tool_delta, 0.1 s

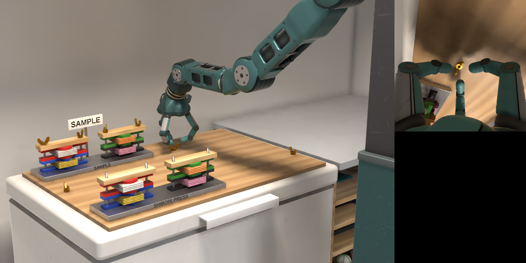R -74 582 1913, 0 100 0, 55 0 -83, 36, tips 0 -26 137, 23 13 137, -23 13 137. Base. Camera 618, 0 27 96, 100 1 0

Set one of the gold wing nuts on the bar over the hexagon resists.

R500501506500500500498t500493504i495497498m505497498 B500500500
